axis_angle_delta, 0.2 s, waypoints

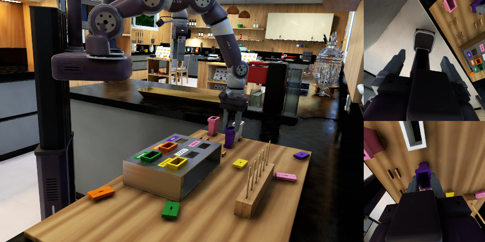R 521 -196 94, -1 0 -100, 77 -64 -1, 33. L 348 39 337, 0 0 -100, 0 -100 0, 94. Base. Camera 93 -1193 404, 22 94 -27, 98 -21 6

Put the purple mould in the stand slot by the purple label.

right position: -0.2 -0.1 2.2; rotation: 0.05 -0.27 -0.96 0.8; gripper: 2.2
left position: 0.0 0.0 0.0; rotation: -0.38 -0.92 0.01 0.1
base: 0.0 0.0 0.0
